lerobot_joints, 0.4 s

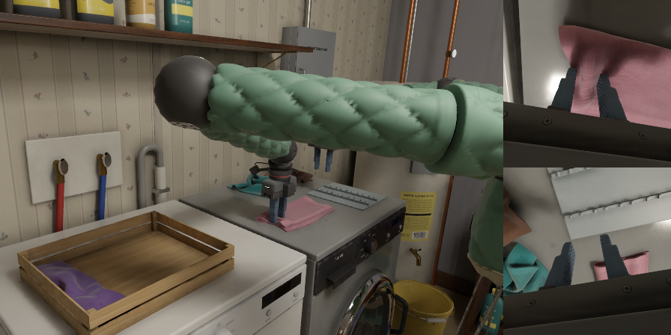R joints 96 50 -101 112 -89 82 -28, 721 -215 108, 0 0 -100, -100 -1 0, 35. L joints 99 38 -115 116 88 -69 77, 670 103 19, 0 0 -100, 1 -100 0, 28. Torso joints 654. Base. Camera 36 944 449, 64 -72 -26, -74 -67 4
{"right_j1.pos": 96.4, "right_j2.pos": 50.0, "right_j3.pos": -101.4, "right_j4.pos": 112.3, "right_j5.pos": -89.0, "right_j6.pos": 82.3, "right_j7.pos": -28.5, "right_grip.pos": 32, "left_j1.pos": 99.2, "left_j2.pos": 38.0, "left_j3.pos": -115.0, "left_j4.pos": 115.6, "left_j5.pos": 87.6, "left_j6.pos": -69.4, "left_j7.pos": 77.1, "left_grip.pos": 26, "t1.pos": 653.7, "forward.pos": 0.0, "left.pos": 0.0, "turn_left.pos": 0.0}

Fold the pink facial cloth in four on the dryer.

{"right_j1.pos": 96.4, "right_j2.pos": 50.0, "right_j3.pos": -101.4, "right_j4.pos": 112.3, "right_j5.pos": -89.0, "right_j6.pos": 82.3, "right_j7.pos": -28.5, "right_grip.pos": 32, "left_j1.pos": 98.9, "left_j2.pos": 37.3, "left_j3.pos": -115.0, "left_j4.pos": 115.4, "left_j5.pos": 87.5, "left_j6.pos": -69.4, "left_j7.pos": 77.3, "left_grip.pos": 20, "t1.pos": 653.5, "forward.pos": -0.1, "left.pos": 0.0, "turn_left.pos": 0.0}
